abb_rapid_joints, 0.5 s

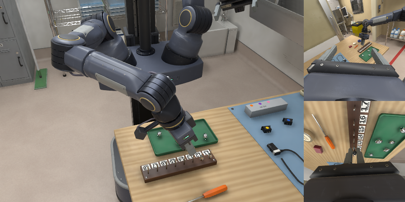R joints 10 75 61 57 122 -72 116, 618 12 73, 0 40 -91, -98 -20 -9, 12. L joints 22 -40 -21 141 60 57 49, 300 249 332, 85 -48 -20, -52 -78 -34, 110. Torso joints 529. Camera 1107 -177 625, -79 14 -60, 19 98 -2
T_ROB_R: MoveAbsJ [10.3,75.4,60.7,57.4,121.9,-72.1,115.9], vmax, fine, tool0;
T_ROB_R: g_MoveTo 12.1;
T_ROB_L: MoveAbsJ [21.9,-40.0,-20.9,140.9,59.7,57.1,49.1], vmax, fine, tool0;
T_ROB_L: g_MoveTo 110.0;
Set_torso [528.8];

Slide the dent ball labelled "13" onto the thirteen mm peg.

T_ROB_R: MoveAbsJ [13.9,78.9,64.2,54.6,127.6,-70.9,116.8], vmax, fine, tool0;
T_ROB_R: g_MoveTo 8.3;
